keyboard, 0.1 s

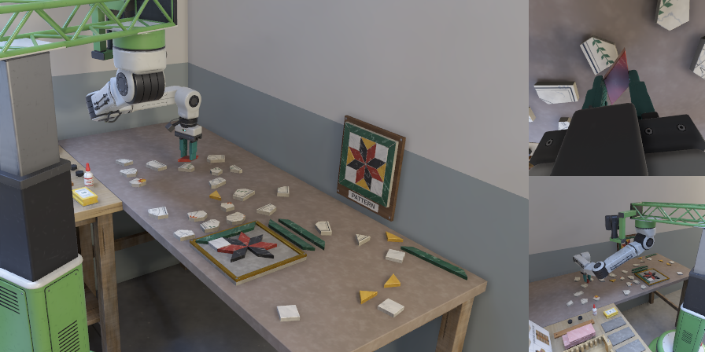R -253 823 2078, -1 100 1, 84 1 -55, 33. Base. Camera 897, 2 40 92, 100 -5 0

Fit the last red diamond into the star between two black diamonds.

> d9 s22 e4 x33
